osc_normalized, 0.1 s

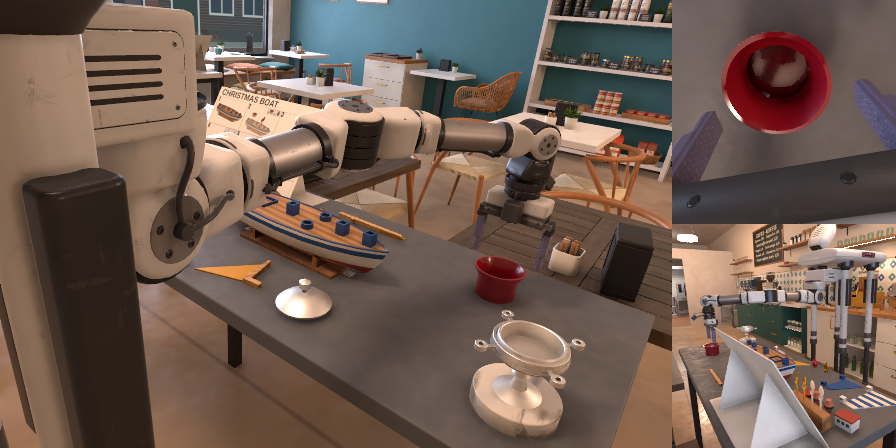R 912 -159 100, -1 1 -100, 0 -100 -1, 110. Base. Camera 22 -380 502, 75 53 -40, 61 -79 8

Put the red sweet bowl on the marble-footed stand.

[0.036, 0.017, -0.009, 0.000, 0.000, 0.000, -1.00, 0.000, 0.000, 0.000]
